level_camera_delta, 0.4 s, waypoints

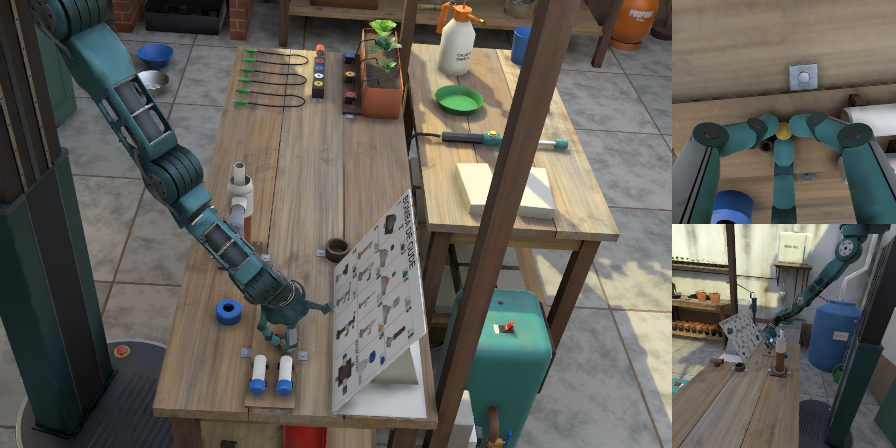R -29 1229 1038, 0 100 0, -58 0 -81, 12, tips 0 -15 152, 12 7 151, -12 7 152. Base. Camera 1253, 5 65 76, 100 -7 0

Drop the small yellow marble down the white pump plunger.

R504486498497495496488t500506497i496498497m507496496 B500500500
